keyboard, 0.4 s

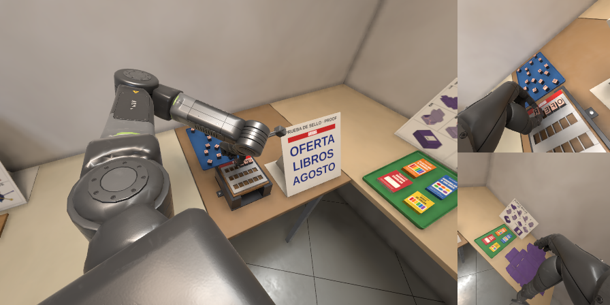R 566 -23 83, 0 100 0, 79 0 61, 96, tips 15 -12 123, 21 106 124, 4 106 125, -13 107 122, -28 104 102. L 28 500 435, 0 100 0, 41 0 -91, 6, tips 15 -32 124, 16 -60 125, 7 -45 63, -10 -42 56, -22 -42 51. Base. Head 52 47. Camera 624, 0 73 69, 100 0 0

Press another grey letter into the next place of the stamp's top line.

L> a2 f7 w1 q2 x6
